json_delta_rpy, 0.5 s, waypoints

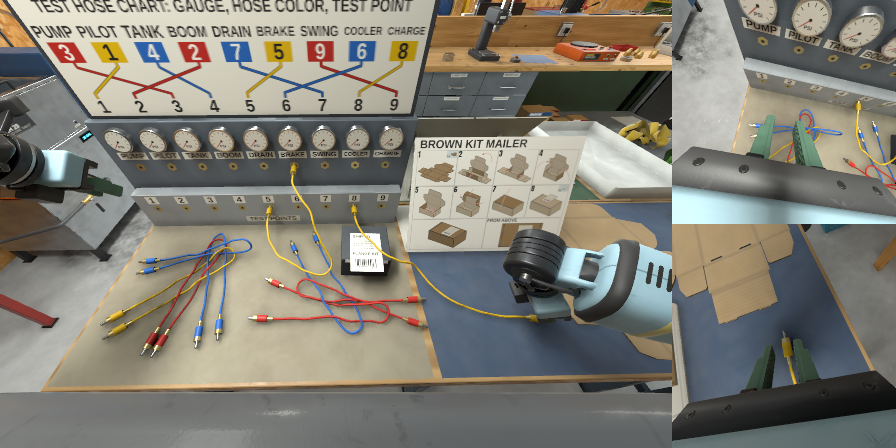R 360 -442 52, -7 -57 -82, -99 12 0, 27. L 501 437 259, 57 0 -82, 0 -100 -1, 27. Base. Head 0 47. Camera 144 0 547, 68 0 -73, 0 -100 0

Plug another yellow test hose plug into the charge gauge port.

{"right": {"position": {"x": -1.5, "y": -4.2, "z": -34.8}, "rotation": {"roll": 0.6, "pitch": 0.1, "yaw": 0.2}}, "left": {"position": {"x": 0.1, "y": 0.2, "z": -0.4}}, "base": {"forward": 0.0, "left": -0.1, "turn_left": 0.0}, "head": {"pan": 0.0, "tilt": -0.1}}
